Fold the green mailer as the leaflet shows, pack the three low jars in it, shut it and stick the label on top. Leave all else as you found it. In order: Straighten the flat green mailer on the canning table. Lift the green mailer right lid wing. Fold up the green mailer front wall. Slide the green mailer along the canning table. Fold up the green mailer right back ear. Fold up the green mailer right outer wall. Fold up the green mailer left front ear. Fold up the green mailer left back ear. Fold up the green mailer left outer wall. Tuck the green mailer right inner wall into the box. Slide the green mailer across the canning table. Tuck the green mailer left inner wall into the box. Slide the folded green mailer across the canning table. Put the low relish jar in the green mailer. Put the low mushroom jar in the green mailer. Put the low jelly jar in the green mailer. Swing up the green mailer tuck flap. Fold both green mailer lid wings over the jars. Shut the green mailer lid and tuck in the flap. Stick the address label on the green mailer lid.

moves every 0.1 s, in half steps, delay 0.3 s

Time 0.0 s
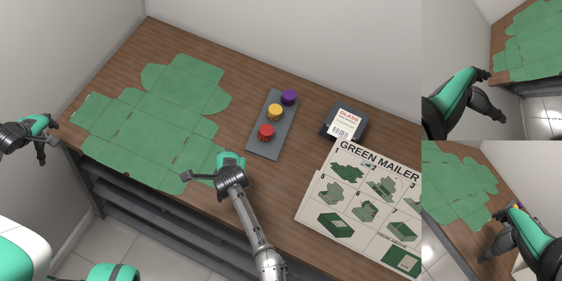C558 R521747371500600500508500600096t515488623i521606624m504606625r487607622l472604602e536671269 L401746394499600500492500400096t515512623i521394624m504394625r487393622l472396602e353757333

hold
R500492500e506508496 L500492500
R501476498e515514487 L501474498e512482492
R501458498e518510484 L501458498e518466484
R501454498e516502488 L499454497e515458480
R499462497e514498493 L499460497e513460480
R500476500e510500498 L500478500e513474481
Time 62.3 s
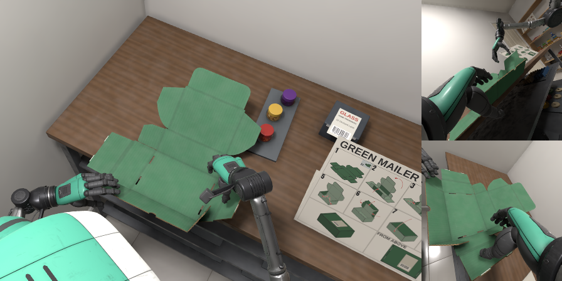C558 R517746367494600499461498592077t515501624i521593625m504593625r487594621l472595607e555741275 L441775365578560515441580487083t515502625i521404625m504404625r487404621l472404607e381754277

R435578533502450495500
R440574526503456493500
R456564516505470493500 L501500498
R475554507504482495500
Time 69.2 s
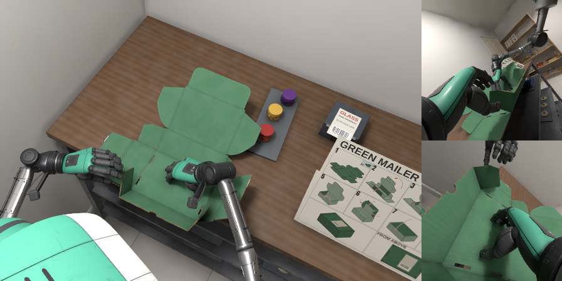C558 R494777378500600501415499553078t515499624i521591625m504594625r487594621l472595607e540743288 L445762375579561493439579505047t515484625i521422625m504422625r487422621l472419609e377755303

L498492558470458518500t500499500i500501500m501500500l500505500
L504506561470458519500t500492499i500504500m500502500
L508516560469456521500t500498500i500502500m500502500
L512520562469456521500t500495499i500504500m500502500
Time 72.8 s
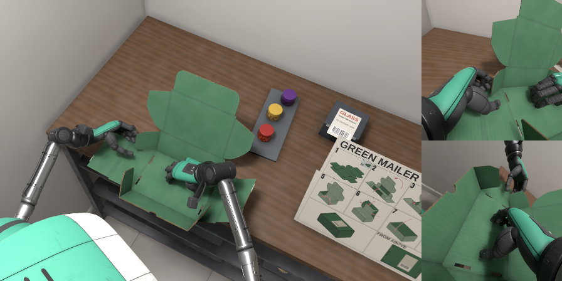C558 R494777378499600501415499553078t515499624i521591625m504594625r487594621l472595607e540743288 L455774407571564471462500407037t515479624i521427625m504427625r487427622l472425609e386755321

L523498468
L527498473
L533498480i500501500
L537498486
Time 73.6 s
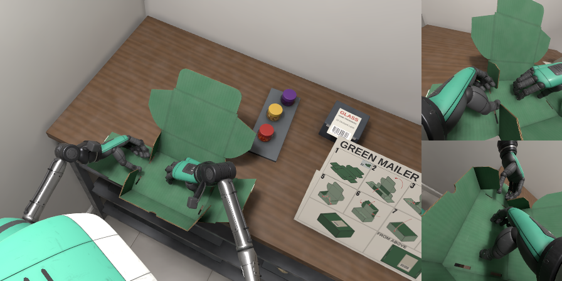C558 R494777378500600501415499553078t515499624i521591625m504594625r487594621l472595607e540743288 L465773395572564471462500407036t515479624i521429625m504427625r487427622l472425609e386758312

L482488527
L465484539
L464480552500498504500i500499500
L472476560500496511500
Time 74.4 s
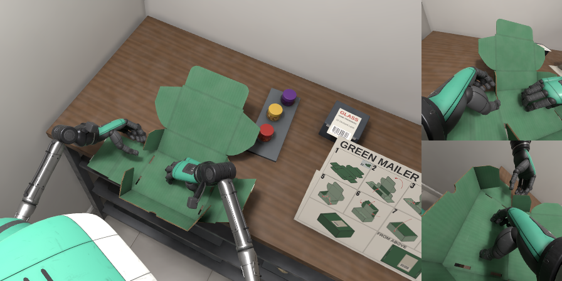C558 R494777378500600501415499553078t515499624i521591625m504594625r487594621l472595607e540743288 L459766407569567472464498407037t515479624i521428625m504427625r487427622l472425609e386755321

hold
hold
L501502503499500502500
hold
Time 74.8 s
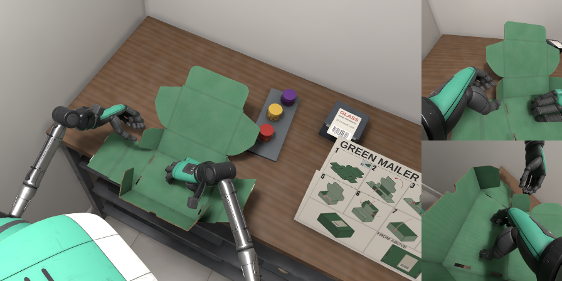C558 R494777378500600501415499553078t515499624i521591625m504594625r487594621l472595607e540743288 L458762414563574474469494405037t515479624i521428625m504427625r487427622l472425609e386750331

L484506493510492502500t500506500i500494500m500494500r500494500l500494500
L450514476527478503500t500511500i500488500m500489500r500488500l500490500
L425518458537468505500t500512500i500488500m500488500r500488500l500489500e456530371
L419518451541464507500m500493500e472528350
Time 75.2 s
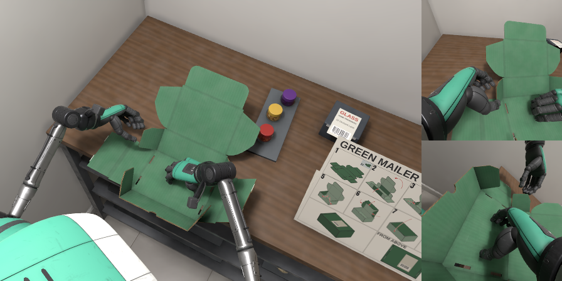C558 R494777378499600501415499553078t515499624i521591625m504594625r487594621l472595607e540743288 L458762414562574475469494405037t515479624i521428625m504427625r487427622l472425609e386750331

L421520450541464507500l500497500
L423520451541466505500
L421522452542466508500
L421524452542464508500e523476355
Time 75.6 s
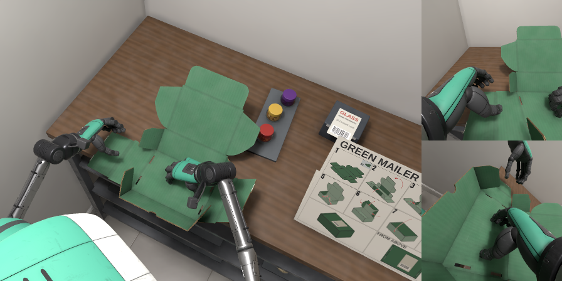C558 R494777378499600501415499553078t515499624i521591625m504594625r487594621l472595607e540743288 L440765405560579516494524403062t515492624i521415625m504415625r487414622l472413609e379756299

L428528455539466506500e525470378
L440534463533472506500
L457542479524480504500
L478552495514490502500
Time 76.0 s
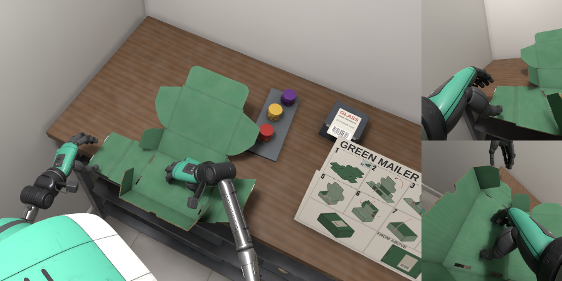C558 R494777378500600501415499553078t515499624i521591625m504594624r487594621l472595607e540743288 L425768396549572549513549414062t515492624i521415625m504415625r487414622l472412609e382754275

L497550512
L508538526
L516520533
L517506536498498499500
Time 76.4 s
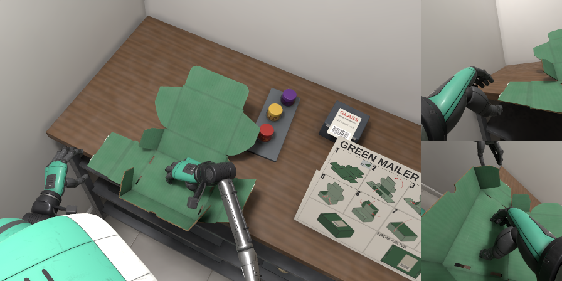C558 R494777378500600501415499553078t515499624i521591625m504594625r487594621l472595607e540743288 L418777392541564565521563425062t515492624i521415625m504415625r487414622l472412609e387750262

L512488532496496498500
L507468523495496498500
L510452513491496496500
L514442504487496494500
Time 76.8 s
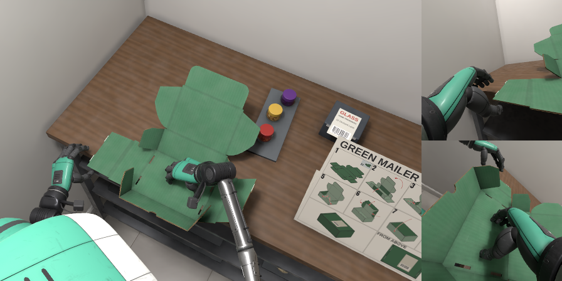C558 R494777378500600501415499553078t515499624i521591625m504594625r487594621l472595607e540743288 L420780399541564565522562425062t515492624i521415625m504415625r487414622l472412609e389754268

L523442497485498494500e525506502
L536450494486500492500t501499500e508504506
L547462492486502492500e494504513
L557474490484508491500t502499501e480504520
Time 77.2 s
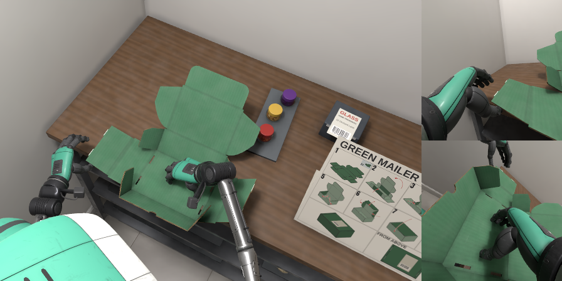C558 R494777378500600501415499553078t515499624i521591625m504594625r487594621l472595607e540743288 L422769400541567562527556421063t514493624i521415625m504415625r487414622l472412609e397757269

L563486491484514491500e461500529
L564496493486518492500t503499501e441496540
L564504493486522492500t503499500e428490549
L562512494488526493500e435490552
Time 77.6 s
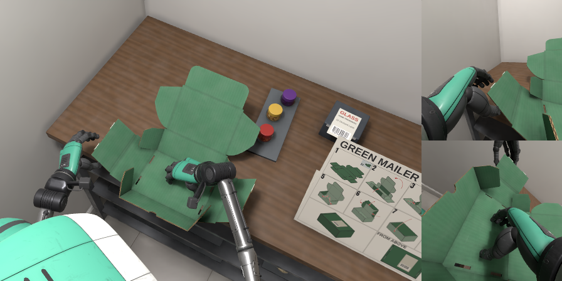C558 R494777378500600501415499553078t515499624i521591625m504594625r487594621l472595607e540743288 L433762398548571552527545415062t514492624i521415625m504415625r487414622l472412609e396758272

L557512495490526493500e452490549
L553508495493524495500t502501500e465492544
L548504495495520498500t502502500
L547504492496518498500
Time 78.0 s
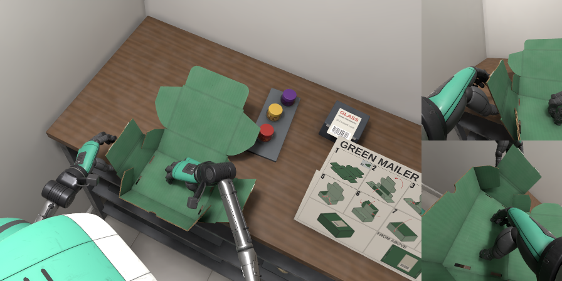C558 R494777378499600501415499553078t515499624i521591625m504594625r487594621l472595607e540743288 L446763395559572537514536408061t515490625i521415625m504415625r487414622l472412609e383756281

L545506492498516499500
L543510491498512499500t503502500
L542512488498510499500t503502500
L541512487500510500500
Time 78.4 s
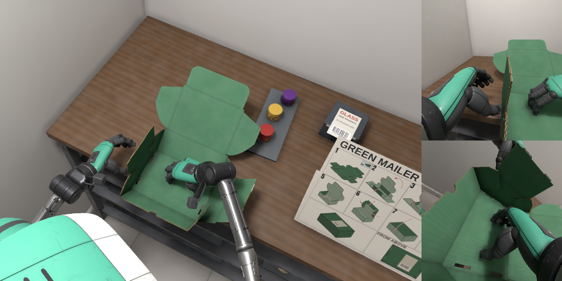C558 R494777378500600501415499553078t515499624i521591625m504594625r487594621l472595607e540743288 L458764392565572524499533406061t514491624i521415625m504415625r487414622l472412609e377755291

L534512491t505503500
L523508497501504498500
L500502504501500498500t508504500
L477498512501494498500t510504500
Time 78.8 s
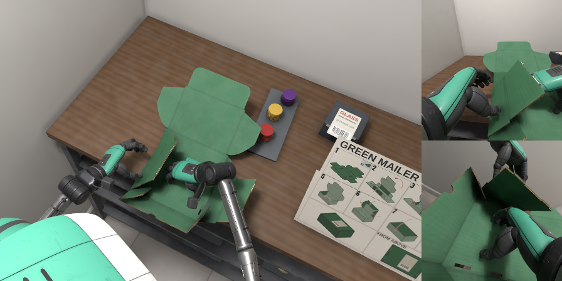C558 R494777378499600501415499553078t515499624i521591625m504593625r487594621l472595607e540743288 L464765389567572519492532406061t512490624i521415625m504415625r487414622l472412609e377756293

L457494518502486501500
L438492523504482502500t505503500
L428498521505480502500t502503501
L426506513509478504500t500502501
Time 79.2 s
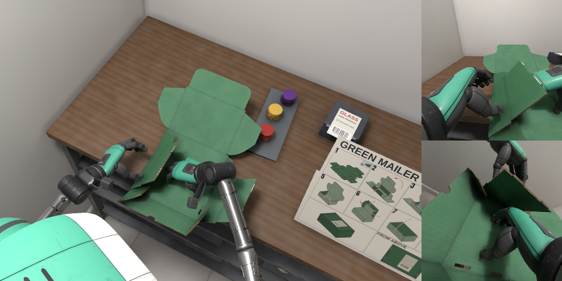C558 R494777378499600501415499553078t515499624i521591625m504594625r487594621l472595607e540743288 L461765391566572522495534406063t519492624i521415625m504415625r487414622l472412609e376755292

L428512501508476506500t498500500
L430512485508476506500t496498500
L433512473508478506500t496497500
L436510463508482506500t497498500e503468418
